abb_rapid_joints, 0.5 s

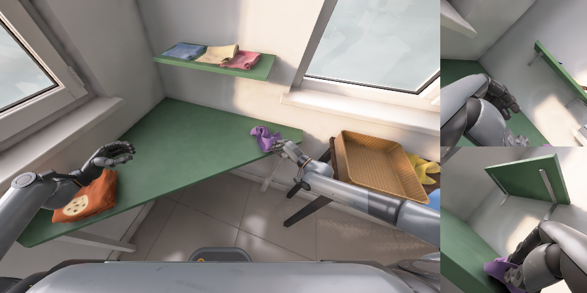R joints 17 70 -58 96 60 31 3, 589 -270 820, 61 43 -66, 55 37 75, 0, tips 16 39 124, 24 50 125, 6 52 125, -13 48 121. L joints -35 52 23 118 140 -37 4, 446 330 977, 29 -95 -8, -96 -29 1, 34, tips 17 -21 124, 26 -72 125, 6 -72 124, -15 -72 121. Torso joints 648. Base. Head 0 50. Camera 127 0 1398, 64 0 -77, 0 -100 0
T_ROB_R: MoveAbsJ [17.2,69.6,-58.3,96.1,59.5,31.0,2.5], vmax, fine, tool0;
T_ROB_R: g_MoveTo 0.0;
T_ROB_R: Set_thumb [16.0,39.2,123.9];
T_ROB_R: Set_index [23.8,50.4,124.9];
T_ROB_R: Set_middle [5.6,52.0,125.4];
T_ROB_R: Set_ring [-12.6,47.6,121.2];
T_ROB_L: MoveAbsJ [-35.1,52.3,22.8,118.1,140.5,-36.8,4.4], vmax, fine, tool0;
T_ROB_L: g_MoveTo 34.5;
T_ROB_L: Set_thumb [16.8,-21.5,123.7];
T_ROB_L: Set_index [25.9,-72.4,124.6];
T_ROB_L: Set_middle [5.6,-72.4,124.3];
T_ROB_L: Set_ring [-14.8,-72.2,121.1];
Set_torso [647.7];
Set_base [0.0,0.0,0.0];
Set_head [0.1,50.5];

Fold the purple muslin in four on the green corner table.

T_ROB_R: MoveAbsJ [16.0,78.2,-47.7,110.9,68.9,17.2,-1.0], vmax, fine, tool0;
T_ROB_R: Set_thumb [20.3,70.0,109.4];
T_ROB_R: Set_index [21.8,31.5,115.9];
T_ROB_R: Set_middle [5.6,40.9,119.5];
T_ROB_R: Set_ring [-12.1,47.6,121.2];
T_ROB_L: MoveAbsJ [-35.0,52.3,22.7,118.0,140.4,-36.8,4.4], vmax, fine, tool0;
T_ROB_L: g_MoveTo 34.7;
T_ROB_L: Set_thumb [16.7,-21.5,123.7];
T_ROB_L: Set_index [26.2,-72.9,124.4];
T_ROB_L: Set_middle [5.6,-72.8,123.9];
T_ROB_L: Set_ring [-15.0,-72.2,120.5];
Set_base [0.1,0.0,0.0];
